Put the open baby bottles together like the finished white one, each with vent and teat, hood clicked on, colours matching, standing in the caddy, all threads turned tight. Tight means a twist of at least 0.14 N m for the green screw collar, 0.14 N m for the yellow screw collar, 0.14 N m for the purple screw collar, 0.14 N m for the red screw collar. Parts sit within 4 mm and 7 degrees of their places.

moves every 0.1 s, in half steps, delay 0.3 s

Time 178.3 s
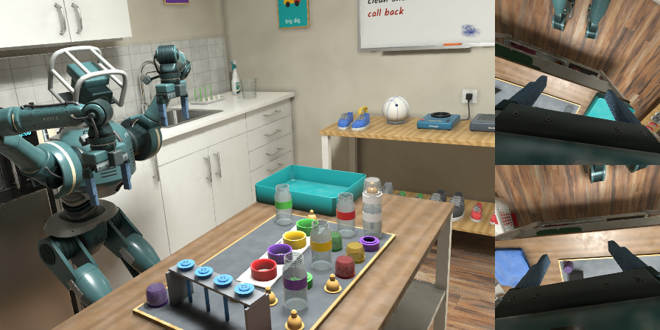C517 R405596531500600500545500589110e330546538 L436569629500600499546501589110e432530702

hold
R500496500 L500496500
R500486500e500486500 L500486500e500486500
R500472500e500470500 L500472500e500470500
R500460500e500460500 L500460500e500460500
R500450500e501456501 L500452500e499458499
R500446500e501454501 L500448500e499456499
R500454500e500456500 L500452500e500456500
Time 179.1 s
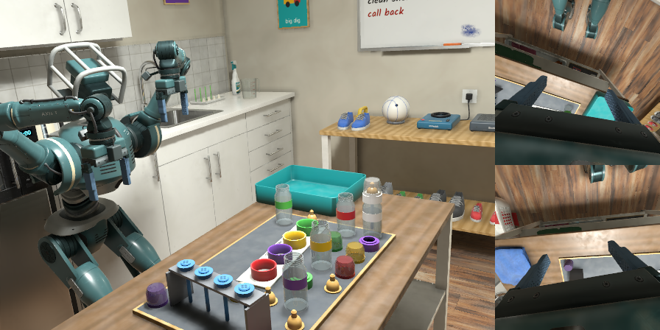C517 R405591531500600500545500589110e331540539 L436563629500600499546501589110e432525702

R500458500e500456500 L500456500e500458500
R500460500e500458500 L500458500e500458500
R500458500e500458500 L500460500e500458500
R500460500e500458500 L500460500e500458500
R500460500e500460500 L500460500e500458500
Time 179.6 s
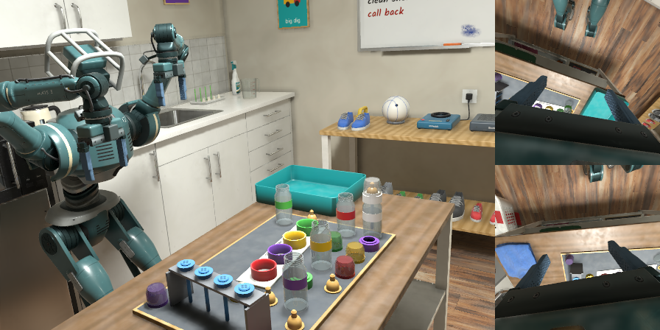C517 R405578531500600500545500589110e331528539 L436550629500600499546501589110e432513701

R500460500e500460500 L500460500e500460500
R500462500e500460500 L500462500e500460500
R500462500e500460500 L500462500e501460501
R500468500e500462497 L500468500e503460503
R500480500e499472496 L500480500e503470503
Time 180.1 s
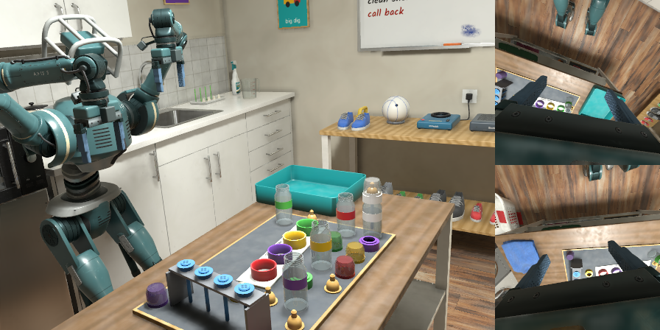C517 R405567531500600500545500589110e331517539 L436539629500600499546501589110e432502701

hold
R500500500
hold
hold
hold
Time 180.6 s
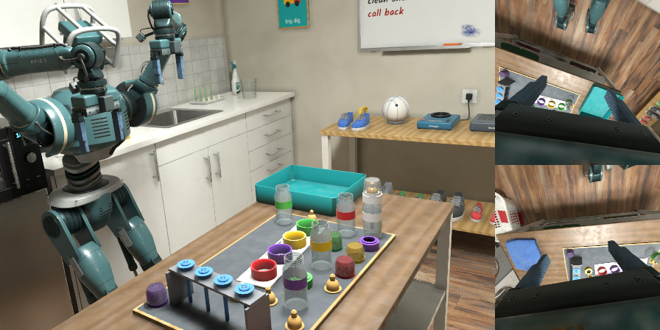C517 R405562531500600500545500589110e330511538 L436535629500600499546501589110e432496702

B502499505
B505496514
B510493526
B514491538
B518489549
B522486558
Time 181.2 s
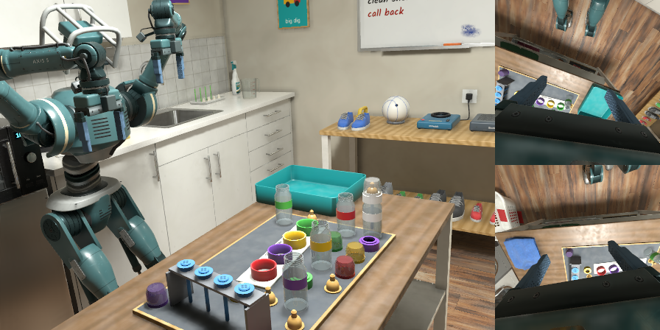C517 R409562531500600500543500590110e336511535 L438535630500600499543501590110e431496703

B525484565
B527483570
B529483575
B529483577
B529482577
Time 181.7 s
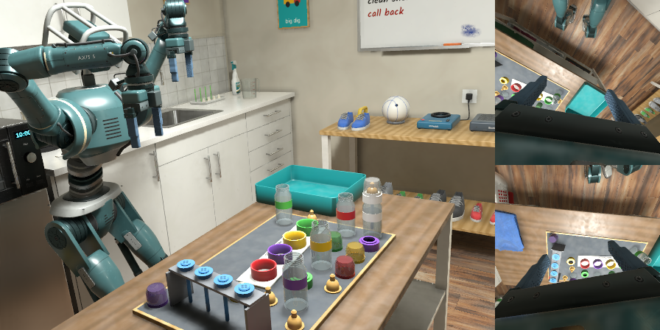C517 R441562534500600500523500597110e371511523 L448535637500600499523501597110e427496707

B529482575
B528483572
B525485567
B522487559
B519489550
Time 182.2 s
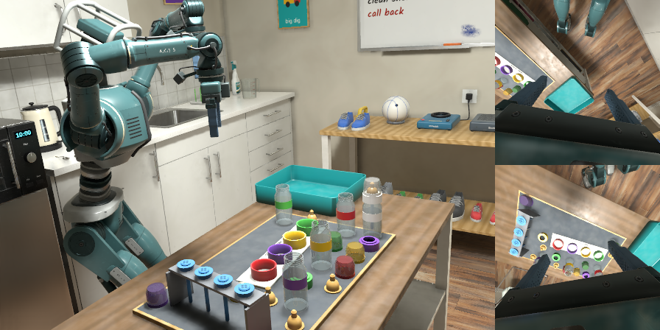C517 R482562549500600500495500600110e419511519 L460535650501600499495501600110e419496711

B515490540
B510492529
B506496517
hold
hold
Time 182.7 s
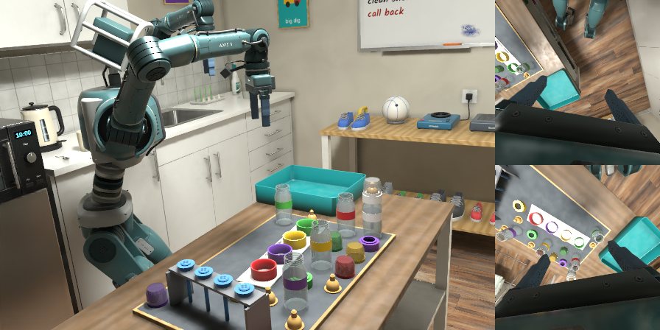C517 R507562567499600500475500597110e447511524 L466535661501600499476501597110e414496713

hold
hold
hold
hold
hold
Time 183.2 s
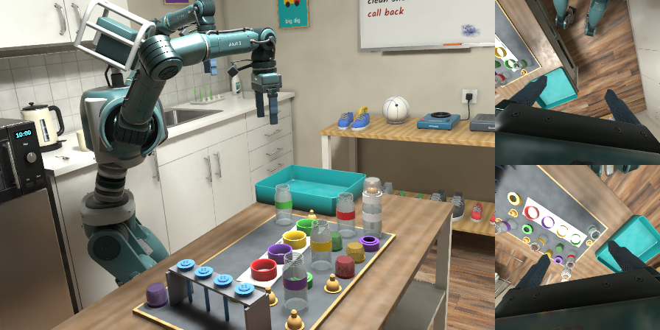C517 R509562569500600500474500596110e449511524 L466535662501600499474501597110e414496713

hold
E489501
E463505
E429509
E397513
E377515
E372516
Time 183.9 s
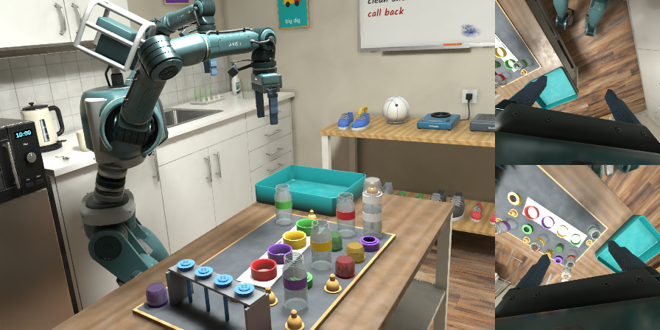C517 R509562569500600500474500596110e449511524 L466535662501600499474501596110e414496713

E384514
E411511
E446506
hold
hold
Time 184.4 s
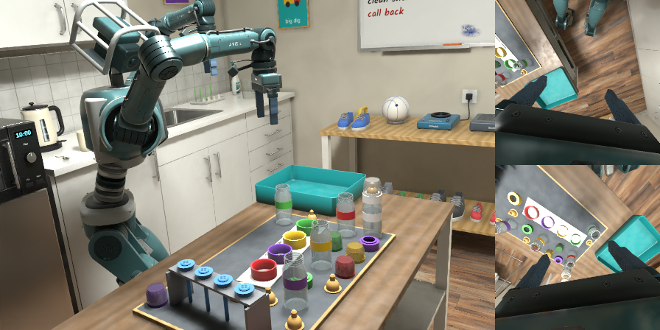C517 R509562569500600500474500596110e449511524 L466535662501600499474501596110e414496713

hold
hold
hold
hold
R489504488500500500460 L505514488492498500470
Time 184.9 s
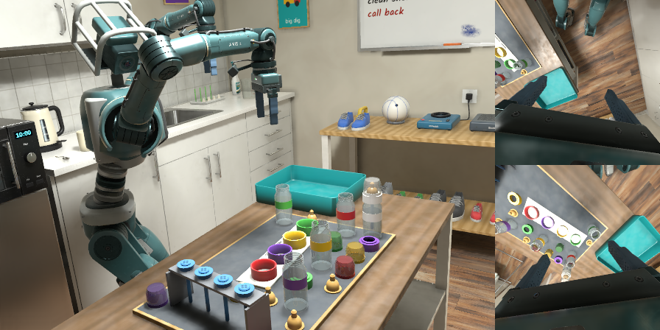C517 R509562569500600500474500596110e449511524 L466535662501600499474501596110e414496713

R474510472500502500460 L513534474479496503500
R452518446500504500460 L524560452462494506500
R435524426500506500460 L533580436448490507500e539548543
R426528418500508500464 L533584430440484510500e540558549
R425528419499508501500 L530578433438480512500e540566552
R443522441 L526558450451482510500e532558539
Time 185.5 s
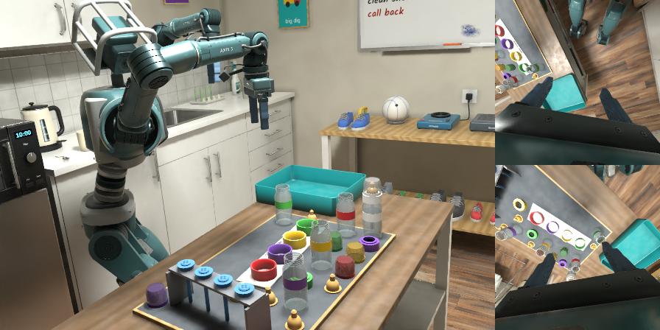C517 R500565558500600500476500597081e440519513 L471547653498596474469524592081e420502719

R467514465500502503500 L518534471469486507500
R477508474 L512522481482490505500
R479508476499502501500e499556486 L510520482485492505500
R479508478e499552489 L510520482485492505500
R482506481e491532492 L509520484485492505500
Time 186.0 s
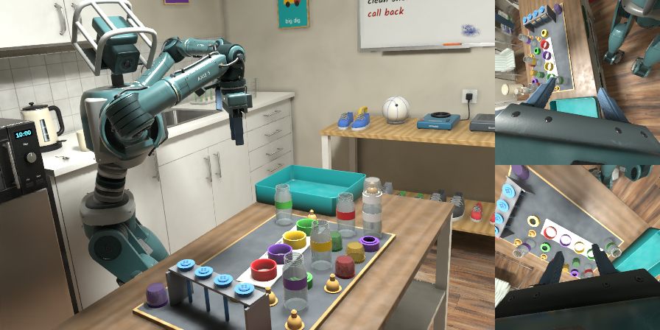C517 R486570543500600501480499598054e432542499 L477561641497579439453553571080e428515728

R480506480500502500500e476506494 L509520484485492505500
R479506478e454480494 L509520484485492505500
R471510466499502499500 L514530475479486508500
R450518445499504501500 L525550458467476516500
R432524426500506500500e358442515 L532566446455466524500
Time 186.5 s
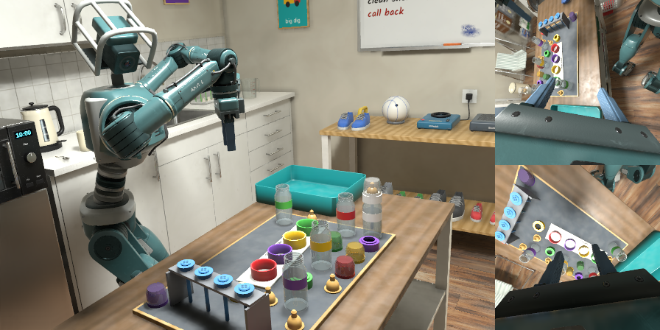C517 R481572538500600500481500598054e427548497 L480567636498569427445560558080e431521730

R424528414500506500500e357454528 L539574441449458527500
R423530407500508500500e374478532 L542576441449452530500
R436534400499508501500 L544578442454450534500
R455542395499506501500 L545580444457448536500
R484550392499506501500 L548580446461446538500
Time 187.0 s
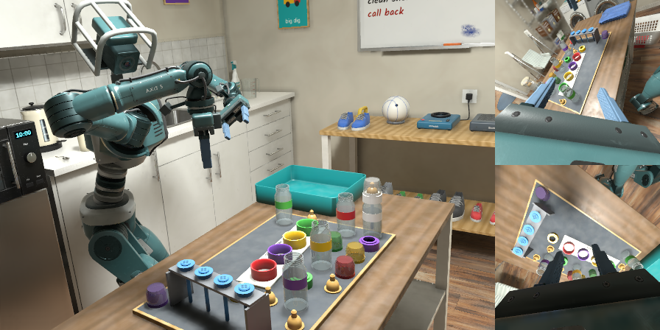C517 R465579519500600501487499599054e392536502 L489583623513538408421560513080e441546733

R514552392499508501500 L547582451464444540500
R542554396497508500500 L547584451467440543500
R560554403497506500500 L544584454473442543500
R567554407499506501500 L538584461479452535500e485616427
R570554410499508501500 L532586470484466526500
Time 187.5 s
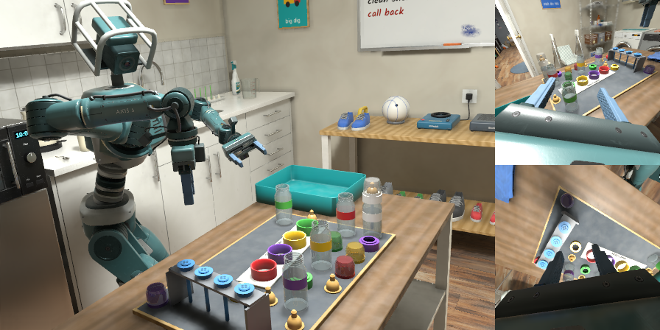C517 R463592490500600501493499600054e389539502 L501606609550517415414523454080e446583723

R572556411497508500500 L526590475492482515500
R569560414499506499500 L520588478
R564568423500506500500 L515570484500498500500
R555570436497506500500 L508548491
R538558461497506500500 L504522496
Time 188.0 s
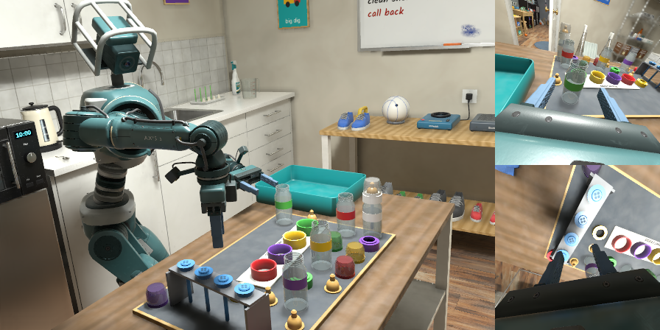C517 R480606466500600501499499600054e412547496 L509629601567520429427500431080e440608706

R520542483 L501506499
R510522495
hold
hold
R501502501
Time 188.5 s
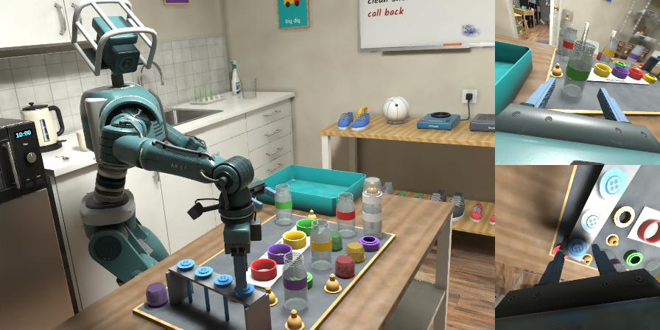C517 R489619455500600500503500600054e426555496 L510636599568520429428500431080e437613702

R501510501
R501518501
R501522501
R500524500
R500518500
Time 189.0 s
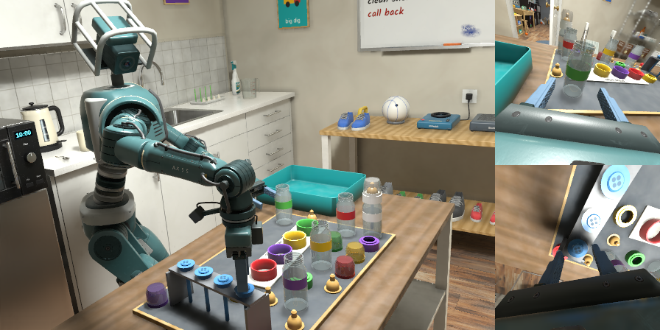C517 R489621456500600500503500600054e427555496 L510636599568520429428500431080e437613702

R501512501500500500482
hold
hold
hold
R500496500 L501500499
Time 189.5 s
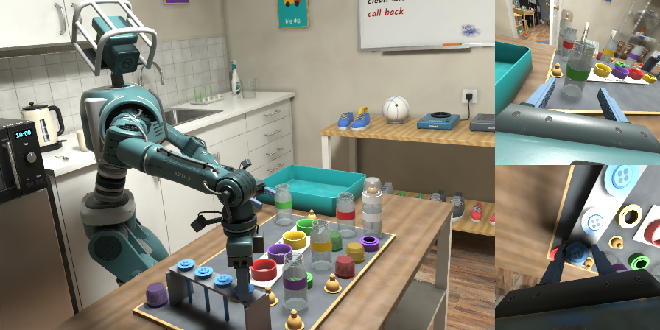C517 R489626456500600500503500600042e428556496 L510636599568520429428500431080e437613702

R500482500 L512504489
R500462500 L524508479
R499430499500500500497 L535512467
R499400501 L540514458
R499384501501498499500 L539512460
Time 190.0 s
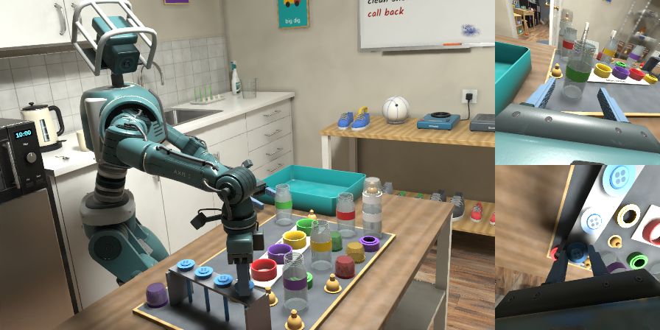C517 R489621456500600500503500600038e427555496 L513636597568520429428500431080e438613699

R500382503501494501500 L534510466
R502392518501486501500 L523506477
R509412541501482501500 L512504489500500500467
R518444573500478500500 L504502496
R525476601500476500500
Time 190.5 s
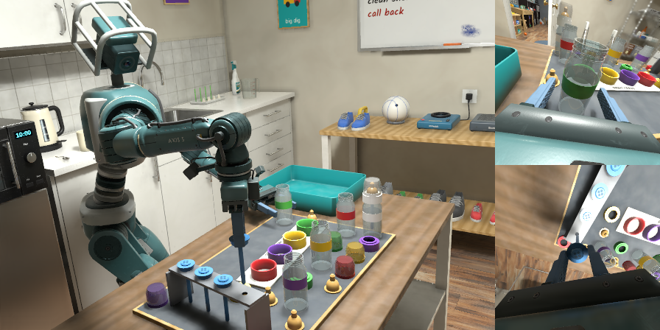C517 R489592457500600500498500600038e427553496 L522639587568520429428500431080e441613684

R526494618500474500500e484500497
R529500623500474500500
R530502626501474501500
R530502626503474500500
R530502626503474500500
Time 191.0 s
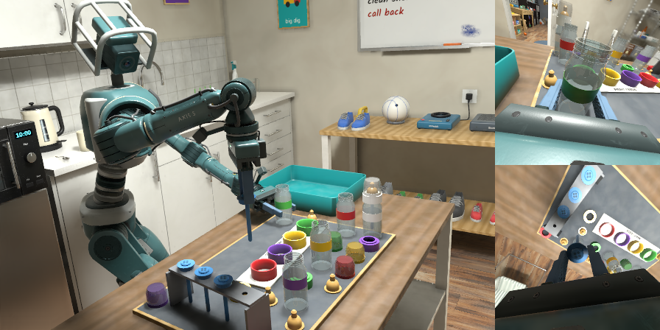C517 R495584483501600499476501597038e425553496 L523640587568520429427500431052e441613683

R530502626501474501500 L500500500500500500495
R530502626501474501500
R530502626503474500500
R530500626503474500500
R528500625500474500500e578518535 Le500500500
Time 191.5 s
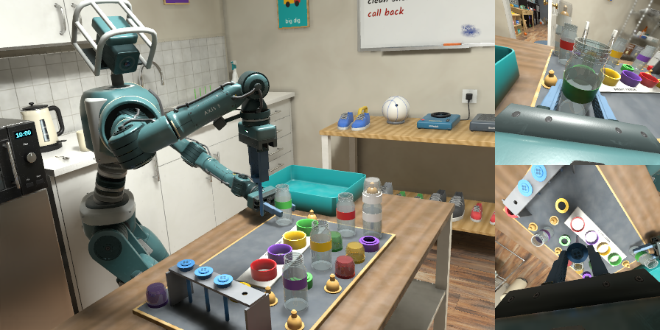C517 R502584517500600499454501589038e436558498 L523640587568520429427500431051e441613683

R528500622500476500500e576506538
R528498622501476499500e576498544
R528502622501474501500e578498554
R528500622501474501500e576486560 Le500500500
R528500622501474499500e566470562 Le501500499
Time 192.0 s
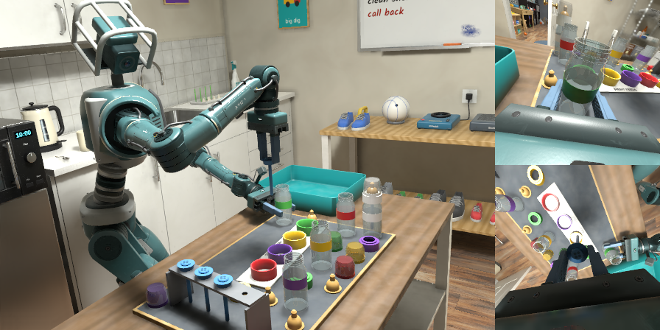C517 R511584553500600500433500574038e457562508 L523640587568520429428500431051e441613683

R528502622501476499500e557456562
R525512611500478500500e550466561
R521524594500480500500e543488557
R513534560501484499500e526506537
R507536525501488499500e509510514
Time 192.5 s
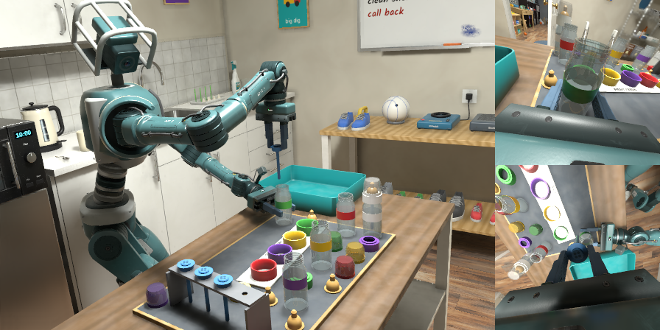C517 R517586585500600499418500557038e475554525 L523640587568520429427500431051e440613683

R503522505e501508501
R500506500
hold
hold
R500514497
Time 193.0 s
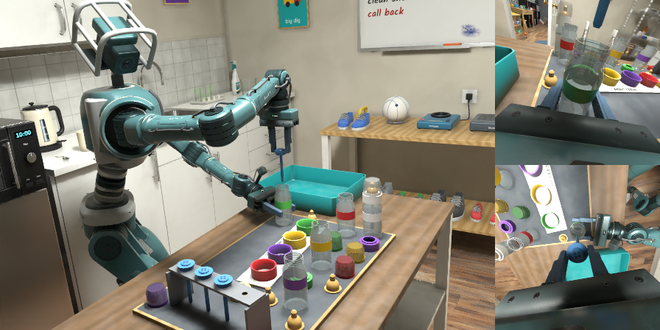C517 R519592590500600500414500551038e478555530 L523640587567520429427500431051e441613683

R498534496
R498558496
R500576500
R500586500
R500584500
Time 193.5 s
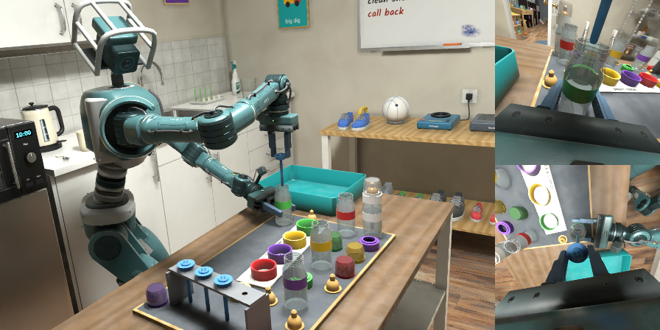C517 R519598590500600500414500551038e477558529 L523640587568520429427500431051e441613683

R500562500
R500538500
R500524500
R500518500500500500510
hold
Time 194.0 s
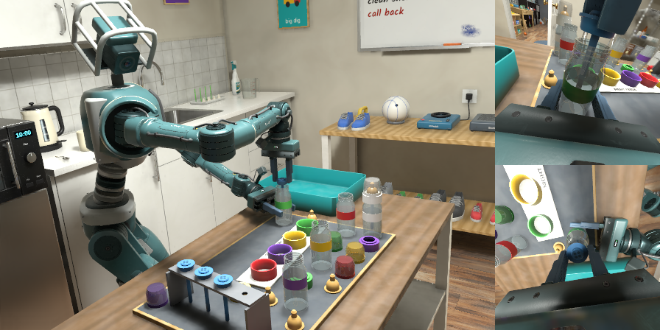C517 R519617590500600500414500551038e476566528 L523640587568520429427500431051e441613683

R500504500
hold
R500502500
R500490500
R506474500500504500496 L500500500499500501500
R528460498500508500500e511476512 L500500500
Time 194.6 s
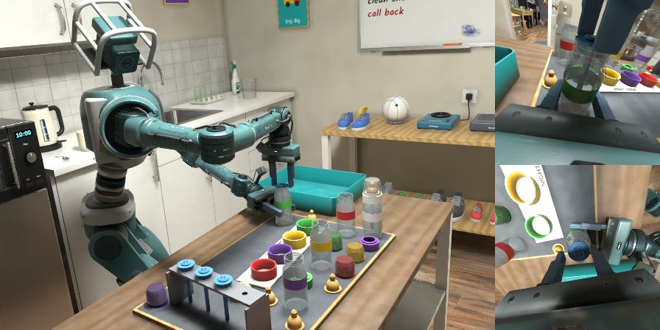C517 R519619590500600500414500551047e476567528 L522639587568519429427501431052e440613683

R554460497500512500500e520480529
R573482496500516500500e525490538
R580514494499518501500
R569554495500518500500
R549588496500520500500
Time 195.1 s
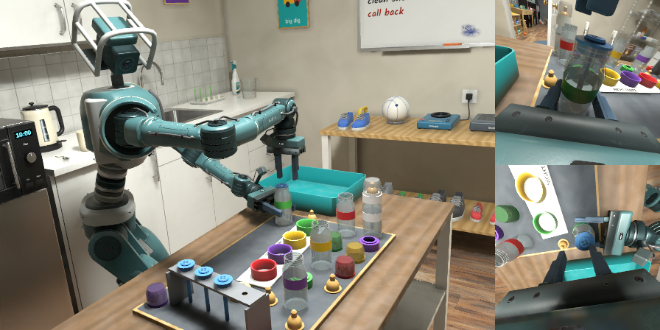C517 R529611589500600500419500558043e480563533 L523639587567520429427500431053e440613683

R527602497499520499500
R511598499499518499500
R503574500501512499500
R501546499501508499500
R500520500
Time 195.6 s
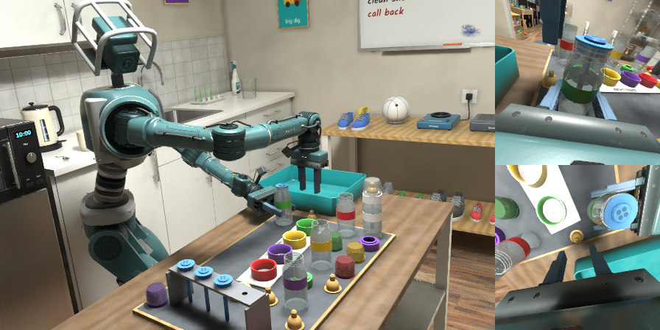C517 R541632589499600500430500572043e483572541 L522639587567520429427500431053e440613683

R499506501
hold
hold
R501514499
R501530499
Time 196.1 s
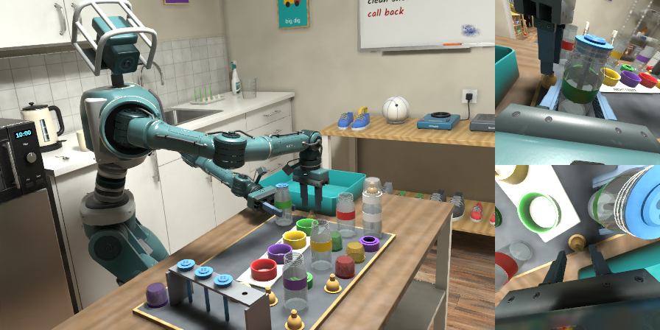C517 R541638589500600500433500574043e483574542 L522639587567520429427500431053e440613683

R499542499e502510507
R500544500
R501534499
R500520500499500499479
R500508500
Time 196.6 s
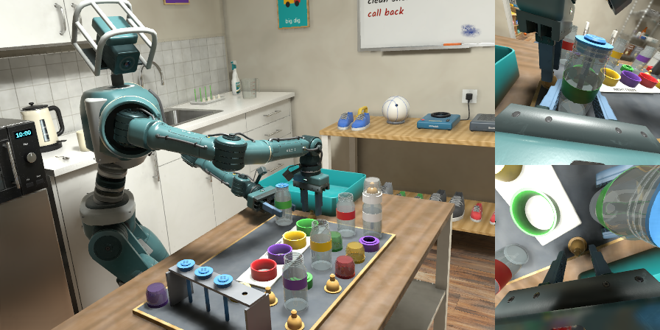C517 R541645588500600500433500574043e483577543 L522639587567520429427500431053e440613683

R500502500500500500500
hold
R500498500
R500486500
R500466500500498500500
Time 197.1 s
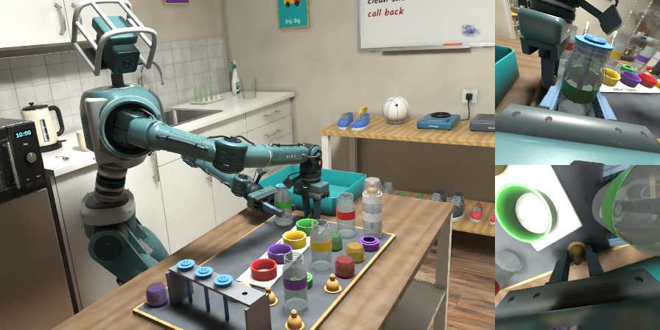C517 R541649588500600500433500574026e483578543 L522639587567520429427500431053e440613683

R499438501500492500500
R494412500500486500500
R486396501500484500500
R475390501500484500500e494452473
R462394504501482501500e491452471
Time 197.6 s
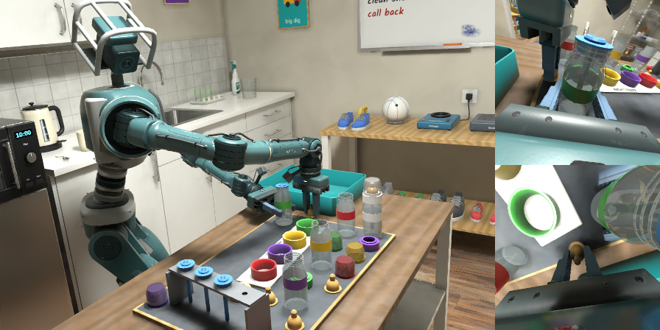C517 R540639588500600500430500571024e483573541 L522639587567520429427500431053e440613683

R449402503500482503500 Le499502499
R441416503499484501500
R437434505500486500500
R442472505500488500500 L500500500
R455506502499490501500
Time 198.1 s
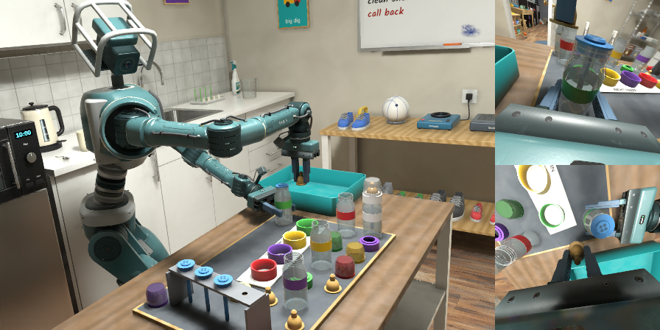C517 R530611589500600500419500559024e480561533 L523639587567520429427500431053e440613683

R475528501500492503500
R490532502
R497520500501498501500
R500506500500498500500
hold
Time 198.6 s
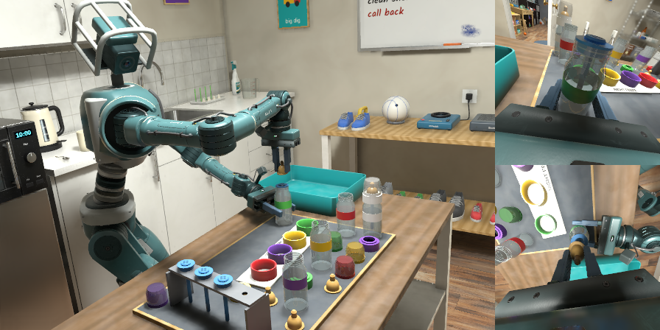C517 R519609590500600500414500551024e477562528 L522639587567520429427500431053e440613683

hold
R500512503
R497522506
R497528503
R499524501
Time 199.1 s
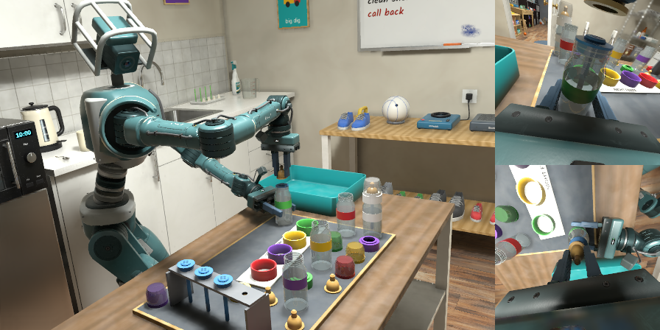C517 R519610590500600500413500550024e477563528 L523639587567520429427500431053e440613683

R500520500
R500514500500500500515
hold
hold
hold
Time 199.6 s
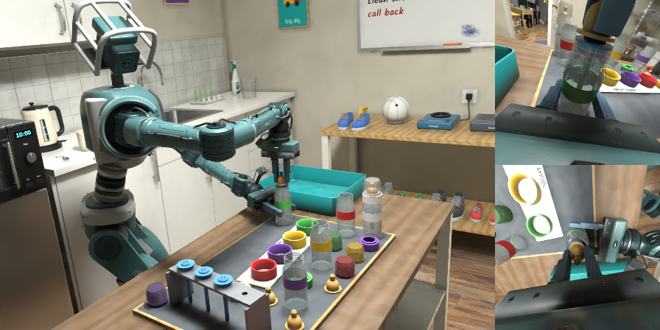C517 R518616590500600500413500550024e477565528 L523639587567520429427500431053e440613683

R500496500
R500484497500498500500
R501470490500494500527
R502460462500486500500
R503460428500478500500
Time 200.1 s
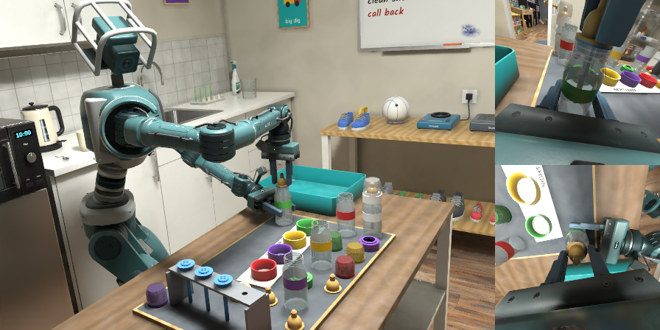C517 R518617590500600500413500550039e477565528 L523639587567520429427500431053e440613683

R503472401500472500500
R504486385500470500500
R503494379500468500500
R502498378500468500500
R503500379499468501500
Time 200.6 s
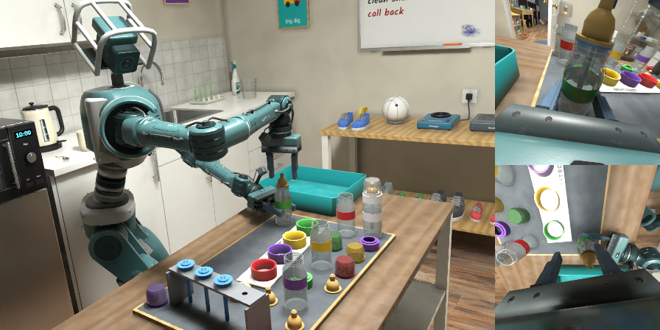C517 R519608573500600500406500533066e467562517 L523639587567520429427500431053e440613683

R503500379499468501500
R505500381500468500500
R503500379500468500500
R503502379500468500500
R503506382500468500500
